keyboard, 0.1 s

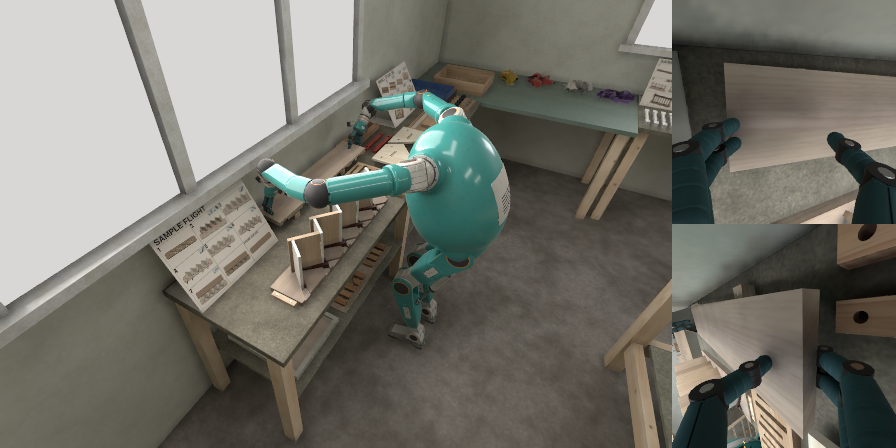R 74 995 1778, -39 72 -57, 40 69 60, 26, tips 0 -21 144, 12 22 147, -12 22 146. L -254 967 1268, 3 94 35, 57 -30 76, 95, tips 0 57 146, 12 -56 147, -12 -56 147. Base. Camera 1064, 0 65 76, 100 1 0

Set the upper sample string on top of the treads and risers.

R> d3 w4 x15 thumb 0 -1 1 middle 0 -1 0 L> a1 i1 l1
